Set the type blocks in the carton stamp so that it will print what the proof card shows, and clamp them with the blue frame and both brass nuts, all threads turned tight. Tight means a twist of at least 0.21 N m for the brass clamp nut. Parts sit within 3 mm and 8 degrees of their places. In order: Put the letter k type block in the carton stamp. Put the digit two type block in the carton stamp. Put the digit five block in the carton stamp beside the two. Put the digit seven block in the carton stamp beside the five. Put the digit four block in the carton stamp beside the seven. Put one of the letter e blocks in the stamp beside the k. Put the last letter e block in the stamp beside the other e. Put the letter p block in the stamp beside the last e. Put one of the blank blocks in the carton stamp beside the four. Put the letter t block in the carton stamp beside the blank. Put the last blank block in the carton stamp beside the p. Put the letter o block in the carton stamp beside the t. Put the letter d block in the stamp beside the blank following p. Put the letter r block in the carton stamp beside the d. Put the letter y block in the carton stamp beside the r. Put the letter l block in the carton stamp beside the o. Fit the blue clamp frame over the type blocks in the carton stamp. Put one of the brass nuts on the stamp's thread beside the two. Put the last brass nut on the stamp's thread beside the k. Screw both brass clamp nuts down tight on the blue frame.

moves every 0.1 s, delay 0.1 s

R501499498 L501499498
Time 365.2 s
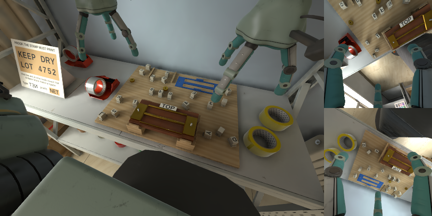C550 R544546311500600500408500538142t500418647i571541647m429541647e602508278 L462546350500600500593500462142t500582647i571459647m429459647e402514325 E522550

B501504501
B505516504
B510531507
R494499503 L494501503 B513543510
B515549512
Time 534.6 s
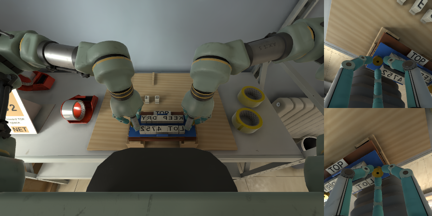C554 R526602311500600499549499413022t500480646i516509645m484509646e595532316 L474601311500600500551500586030t500523646i520489646m480488646e405541320 E500554

R499502498m511494495
R499505497i490495496m510495495
R500507497t500508497
R500507498t500507497i491495496
R500505499i491496496m509495496
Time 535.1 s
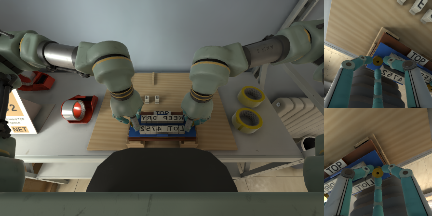C554 R526604310500600500549500413022t500480646i517509646m484509645e595533317 L474601311500600500551500586030t500523646i520489646m480488646e405541320 E500554

Ri492496496m508495496
R501504499i491496496m509495496
R501503499t500508497i489494495m511493495
Rt500510496i488493494m513492493
Ri487492493m515492492
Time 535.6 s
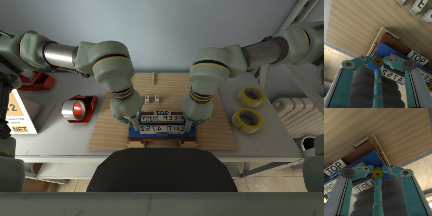C554 R526605311500600500549500413022t500480646i516509645m484509646e595534317 L474601311500600500551500586030t500523646i520489646m480488646e405541320 E500554

R501499499
R501494499t500511495m515492492
R501491499i486492493
R500492499t500512495m515491492
R500494498
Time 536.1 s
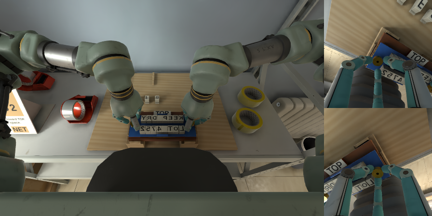C554 R526603310500600500549499413022t500480646i516509645m484509645e595533317 L474601311500600500551500586030t500523646i520489646m480488646e405541320 E500554

hold
hold
Rt500511496i487493494m514492493
R500499499500499501500
R500500500500500503500t500510495m513493493
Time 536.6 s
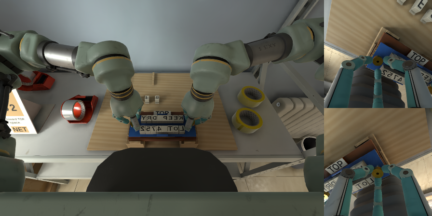C554 R526602310500600499549499413022t500480646i517509645m484509645e595533317 L474601311500600500551500586030t500523646i520489646m480488646e405541320 E500554

R500501500499500504500t500509496i489494495m511493494
R501502500499500505500t500507497i491495496m509494496
R501502499499500506500i491496496
R501503499t500506497m508495496
R500503499i492496496
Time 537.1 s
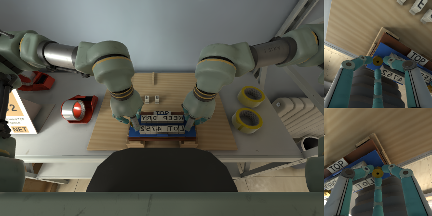C554 R526603310494600498549502413023t500480646i517509646m484510646e598535315 L474601311500600500551500586030t500523646i520489646m480488646e405541320 E500554

Ri493496497
Ri492496496
Rt500508497i490494495m510494495
R499500498t500509496i488494494m512493494
R500500498i488493494
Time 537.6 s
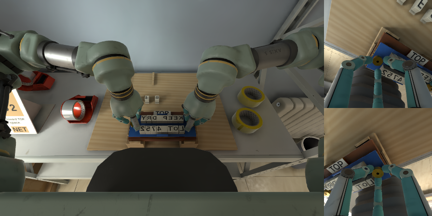C554 R526604311493600498549502413022t500480646i517509646m484510646e600537315 L474601311500600500551500586030t500523646i520489646m480488646e405541320 E500554

R501500498
R501499499
R500499500
hold
R499499500
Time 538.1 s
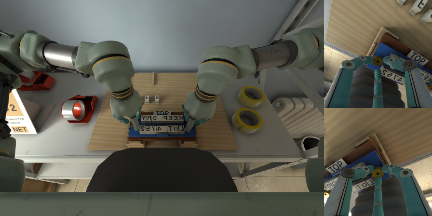C554 R527604311493600498549502413022t500480646i517509646m484510645e600537314 L474601311500600500551500586030t500523646i520489646m480488646e405541320 E500554

hold
R499500498
R499502498
R500503498
R500503499
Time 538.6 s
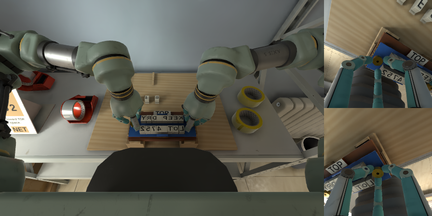C554 R526605311493600498549502413022t500480646i517509646m484510645e600537315 L474601311500600500551500586030t500523646i520489646m480488646e405541320 E500554

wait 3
Rt500505498i493497497m506496497
R499499499t500501500i499500500m501500500
R499497499t500498500i501501500m499501500
R499493499m499501500
R499490499
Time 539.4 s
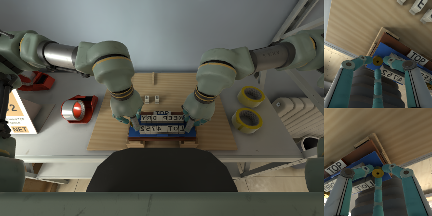C554 R526605311493600498549502413025t500479646i518510646m483511646e600538315 L474601311500600500551500586030t500523646i520489646m480488646e405541320 E500554

R499487499
R500489499
R500492499
Ri501500500m498500500
Rt500499501i501501501m497501501
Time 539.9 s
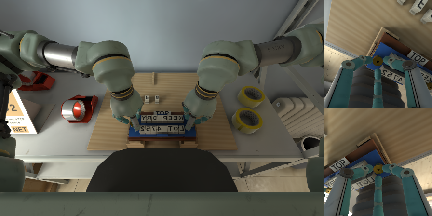C554 R526602311493600498549502413026t500478646i518510646m483511646e600535314 L474601311500600500551500586030t500523646i520489646m480488646e405541320 E500554

Ri502501501
Rt500499501
R500499498500496500500t500504500i497499500m503498500 L500498499500498500500t500496500i497502500m503502500
R500499498500477500500t500508500i493497500m507496500 L500498499500486500500t500490500i491505500m509505500
R500499499500454499500t500508497i490495496m509494496 L500498499500473500500t500493497i491505496m509505496
R499499499501436499500t500502500i498499500m502499500 L499499499500462500500t500498500i498501500m502501500
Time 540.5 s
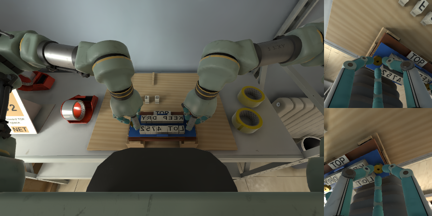C554 R526602311493600497560502420021t500482647i516509647m484509647e600535314 L474601311500600500544500590020t500517647i516491647m484491647e405541320 E500554

R499498499501429499500t500504500i497498500m503498500 L499499499500458500500t500499499i498501499m502501499
R499498499501428499500t500502502 L499499499500457500500t500488495i487508493m513508493
R499498499501427500500t500503501 L500499498500458500500t500499501i500500501m500500501
R500499498502427500500t500508496i490494495m510494495e488482501 L500499499500458500500t500499502i500500502m500500502
R500499498502427500500t500518490i478487486m522487486 L500499498500458500500t500498500i496502499m504502499
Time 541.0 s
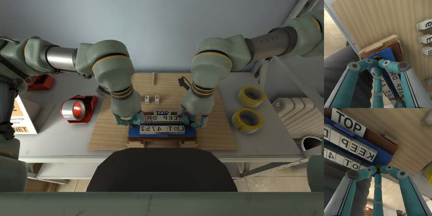C554 R526601311499600495600501508011t500487647i512507646m488507646e596528315 L474601311500600500486500599003t500511644i508496643m492495643e405546320 E500554

R500498498502427500500t500499500i500500501m500500501 L500499499500457500500t500484491i480512486m520512486
R500498498501427500500 L500499499500457500500t500496499i496502498m504502498
R500498499501427501500m495503503 L500499499500457500500t500498499i496502498m503501498
R500499499501427501500 L500499499500457501500t500504502i503497503m496497503
R500499499501427502500 L500499499500458500500t500504502i504497503m496497503
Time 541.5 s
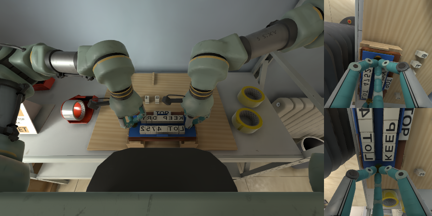C554 R526601310503600498543501590008t500488646i510506646m490506646e591521315 L474601311500600500431500573000t500509644i506497644m493497643e405551320 E500554

R500499498500427501500 L500499499500458500500
R500499498500427501500 L500499499500458500500
R500499498500427501500 L500499498500457500500
R500500499500427502500e500490495 L500500499500457500500
R501502499499431502500 L500502499500459500500
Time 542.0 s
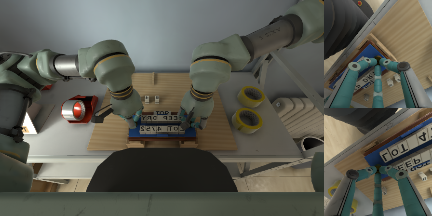C554 R526602310501600501443500582009t500487646i510506646m489506646e590517314 L474601311500600500402500520008t500513646i510494646m490494646e406557321 E500554

R501504499499451501500 L500504499500471500500
R500505499500477500500 L500505499500488500500
R500505499500514500500 L500504498500519500500
R500504499500545500500 L500504499500546500500
R501504499499565500500t500501500i502501501m500502501 L500503499500566501500i501499501
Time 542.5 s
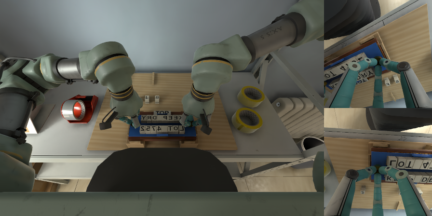C554 R526602311500600501414499552008t500487647i509505646m490505646e590514313 L474602312500600500400500500008t500513646i509494646m489495646e407561321 E500554

R501504499499574500500 L500503499500573501500i502499501m500498501
R501504499499576500500 L500503499500576501500
R500504499499576499500i502503502m497500502 L499503498500576500500i503499502m500497502
R500504498500576499500i502504502 L499503498500576500500m500496502
R500504498500576499500i502504503m496499503 L499503498500576501500i504500502
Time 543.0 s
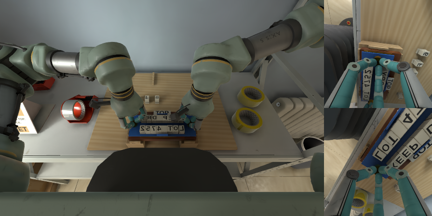C554 R526602311500600500499500600007t500487647i510504645m492507645e592520315 L474602312500600501448500586008t500513647i509493646m489496646e405551321 E500554

R501504498500577500500m495499503 L499503498500576501500m500495502
R501504498499577500500i503505503e505519504 L498504498500577501500
R501505498499577500500m494499502e505519504 L498504498500577501500i504500502m500495502
R501505498499576500500e504517503 L498504498500576501500i504500502m500494502
R501505498499576500500i503506502m493500502e504520503 L498504499500576501500i505500502
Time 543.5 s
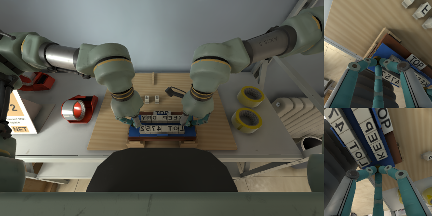C554 R526602311500600500588500548007t500488646i510505646m491506646e593526316 L474602312500600501551499586008t500513647i510494646m489495646e405542320 E500554

R501505498499576500500i503506503m493500503 L498504499500576501500i505499502
R500505497499577500500 L498504500500576500500m500493502
R500505497499577500500m493500503 L498504500500576500500
R500505497499576500500i503507503m492500503 L498504500500576500500m499493502
R500505498499576500500m492501503 L498504500500576500500
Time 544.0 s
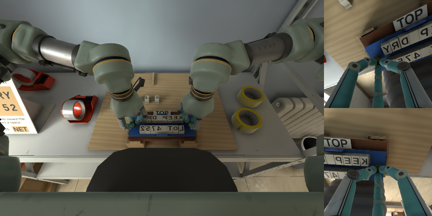C554 R526602311500600501584501445007t500488647i511505646m490505646e595532317 L474602312500600500600500497008t500513647i510495646m490495646e405534319 E500554

R500505498499576500500 L498504500500577500500m499493502
R500505498499577500500i503507503 L499504500500577500500i505498503m499492503
R500505498499577500500m492503503 L499504500500576500500i505497503
R500505497499576500500i504508503 L499504500500576500500
R500505498499576500500 L500504500500576500500m497493503
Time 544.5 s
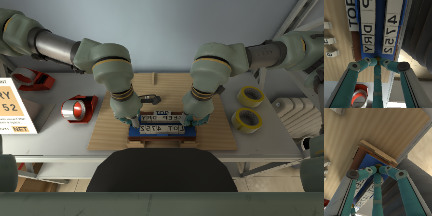C554 R526602311500600500492500400008t500487647i510505646m489504646e596541318 L474603312500600500544500410007t500513647i510495646m491494646e406527318 E500554

R500505498499576500500m493504504 L500504500500576500500i505496503
R500505498500576500500 L500504500500576500500m496494503
R500505498500576500500i505507504m493505504 L500504500500576500500
R499505498500576500500 L500504500500577500500m495494503
R499504498499573500500i506506504m493505504 L500503499499573500500i506496503
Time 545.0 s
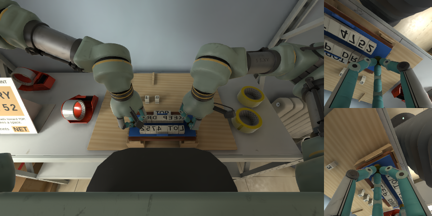C554 R527602311499600501409500459009t500487647i510507646m489505646e596550319 L474603312500600500443500418007t500513647i510494646m491494646e408521317 E500554

R499500498499553500500 L500499499499553500500
R500496499 L500495499m494494503
R500496499m494505503 L500494499500511500500i506497503
R500496499500504500500i502501501 Li504499502
Ri497496498m502499499 Li498502499m501503499
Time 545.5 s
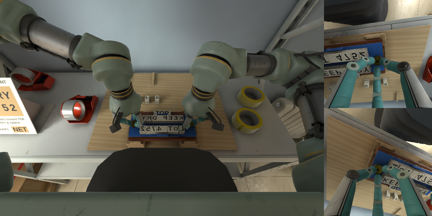C554 R526602311499600500401499514018t500487647i515512650m484509650e595556318 L474601311500600499408500462017t500513647i515491649m486488649e409517315 E500554

Ri496494497m505497497 Li496503498m503505498
R500499498m506496497 Lm504505498
Li497502498
hold
hold
L499499499
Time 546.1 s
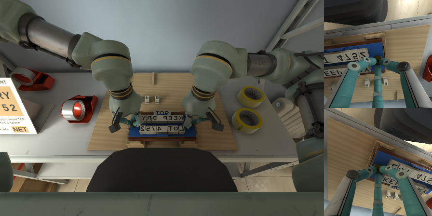C554 R526601310499600500401499516010t500488647i511507647m489506647e595556318 L474601311500600500407500462010t500513647i511494647m489493647e409516315 E500554

hold
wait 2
L500500499
hold
hold
R500499499500476500500 L500499499500476500500
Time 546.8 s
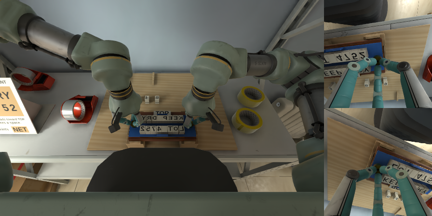C554 R526601310499600500401499516009t500488647i511507647m489506647e595556318 L473601311500600500407500462009t500513647i511494646m489493647e408516315 E500554

R500499499500452500500 L500499499500452500500
R500499499500433500500 L500499499500433500500
R499499499500427500500 L500499499500427500500
R499499499500426500500 L500499498500426500500
R500498499501425500500 L500499499500425500500
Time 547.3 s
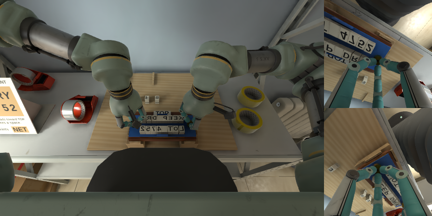C554 R526602310500600500416499446009t500488647i511506647m489506647e595550318 L473601311500600500456500410009t500513647i511494646m489493647e407520316 E500554

R500498499501425500500 L500499498500425500500
R500498499500425500500 L500499499500425500500
R500499499500426500500 L500499499500425500500
R500499499500426500500 L500499499500425500500
R500499499500425500500 L500499499500425500500
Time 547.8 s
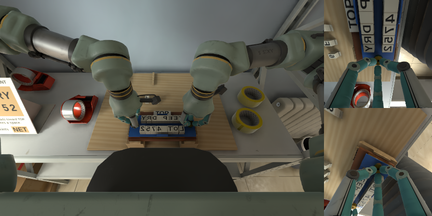C554 R526601311500600500508500400009t500488647i511506647m489506647e596541318 L473601311500600500558500419009t500513647i511494646m489493647e406526317 E500554

R500499499500425500500 L500499498500426500500
R500499499500425500500 L500499498500426500500e499513502
R500499499500426500500 L500499498500425500500
R500499499500425500500 L500499499500425500500
R500498499500425500500 L501499499500425500500
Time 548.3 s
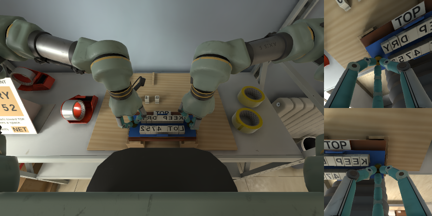C554 R526601311500600500591500459009t500488647i511506647m489506647e595533317 L474601311500600500599500512009t500513647i511494646m489493647e405531318 E500554

R500499499500425500500e498482497 L500499499500425500500
R500499498500425500500 L500499499500425501500
R500499498500425500500 L500499499500425501500
R500499498500425500500 L500499499500426500500
R500498499500426500500 L501499499500426500500
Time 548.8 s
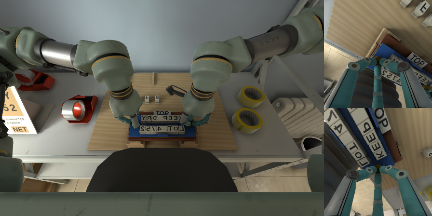C554 R526601310501600500579499561009t500488647i511506647m489506647e594526315 L474601311500600500536500593009t500513647i511494646m489493647e404539319 E500554

R500499499500426500500 L500499499500425500500
R500498499499425500500 L500499498500425500500
R500499499499425500500 L500499498500425500500
R500499499500425500500 L500499499500425500500
R500500499500425500500 L500500499500425500500
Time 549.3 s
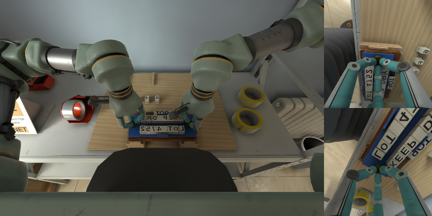C554 R526601311500600500484500599009t500488647i511506647m489506647e592520314 L474601311500600500435500576009t500513647i511494646m489493647e405547320 E500554

R500502499500425500500 L500502499500425500500
R500503499500429500500 L501504498500430500500
R500505499500449500500 L501505498500449500500
R500505499500476500500 L501506499500476500500
R501505498500514500500e499505502 L500505499500514501500
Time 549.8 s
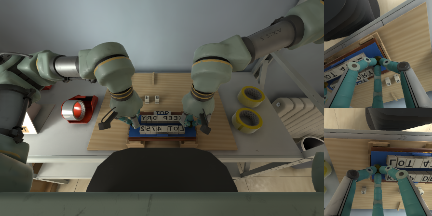C554 R526602311500600500410500544008t500488646i510506646m489506646e591517313 L474602311500600500400500492009t500513647i511494646m490493647e406557321 E500554

R501505498500545500500e501510503 L499504499500545501500m499501500
R501505498499566500500e503514504 L499504499499566501500i500499501
R501505498499574500500t500499501 L499504499499574501500
R501505499499576500500t500498501m498500501 L499504499499576501500i502500502m499498502
R501505499500576500500i502501501 L499504499500576500500
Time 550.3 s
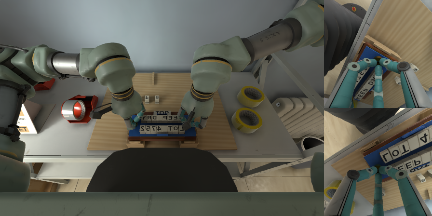C554 R526603311500600501458499591006t500489646i510505646m491507646e592519314 L474603312500600500417500556007t500513647i509493645m490496645e405552321 E500554

R500505499499576500500t500497501 L499504499500576500500i503501502m498497502
R500505498499576500500i502502501m497500501 L498504499500576500500i504501502m498496502
R500505498499577500500t500496502 L498504499500576501500
R500505498499577500500i502502502m496500502 L498504499500576501500i505501502
R500505498500577500500m496499502 L499504499500576500500m498495502
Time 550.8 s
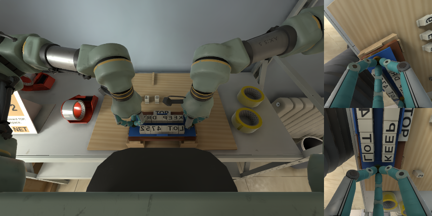C554 R526603311500600500560500580007t500489646i510505646m491507646e593525316 L474603312500600500510500600007t500513647i509493646m490495646e404543320 E500554

R500505498499576500500t500495503i502502502 L498504499500576500500i506501503
R500505498499576499500i503503502m495499502 L498504499500577500500m498495503
R500505498499576500500 L498504499500577500500i507501503m497495503
R500505498499577499500i503503502m495499502 L499504499500577500500m497494503
R500505498500577500500t500494502 L499504500500576500500i508501503
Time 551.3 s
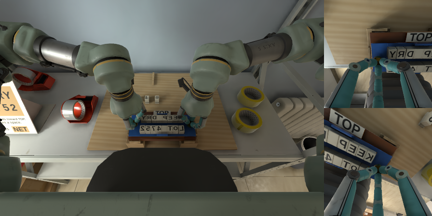C554 R526603311500600500599500486007t500489646i511505646m490506646e595533317 L474603312500600500592500538007t500513647i509494646m490496646e405535320 E500554

R500505498499576500500m495500502 L499504500500576500500m496493503
R500505498499576500500t500494502i502504502 L499504500500576500500i508500503
R500505499499576500500 L499504500500576500500i509500503
R500505499499577500500t500500501e499523502 L499504500500576500500t500499500m495493504
R500505499500577500500t500503499i502505503m495501503e500522501 L499504500500576500500i510500504m495492504
